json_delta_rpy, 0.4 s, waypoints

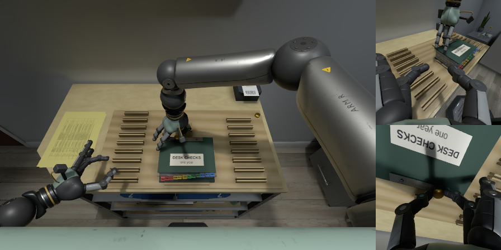R 496 46 110, 0 0 -100, -37 93 0, 19, tips 0 -19 144, 23 85 142, 0 17 146, -23 87 140. L 348 263 172, 66 -69 -30, -72 -69 0, 38, tips 0 29 144, 23 -101 130, 0 -27 147, -23 -102 129. Base. Head 0 55. Camera 127 3 722, 57 0 -82, 0 -100 0

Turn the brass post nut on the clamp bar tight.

{"right": {"position": {"x": 0.3, "y": 0.2, "z": 0.6}, "rotation": {"roll": 0.1, "pitch": 0.7, "yaw": -55.0}, "grip": 0.03, "thumb": {"thumb_x": 0.0, "thumb_y": 16.8, "thumb_z": -5.9}, "index": {"index_x": 0.0, "index_y": -7.6, "index_z": 3.8}, "middle": {"middle_x": 0.0, "middle_y": -23.4, "middle_z": -10.2}, "ring": {"ring_x": 0.0, "ring_y": -9.2, "ring_z": 4.3}}, "left": {"position": {"x": -0.2, "y": 0.1, "z": 0.2}, "thumb": {"thumb_x": 0.0, "thumb_y": 0.3, "thumb_z": -0.1}, "index": {"index_x": 0.0, "index_y": -1.9, "index_z": -1.1}, "middle": {"middle_x": 0.0, "middle_y": 0.1, "middle_z": 0.1}, "ring": {"ring_x": 0.0, "ring_y": 0.4, "ring_z": 0.3}}}
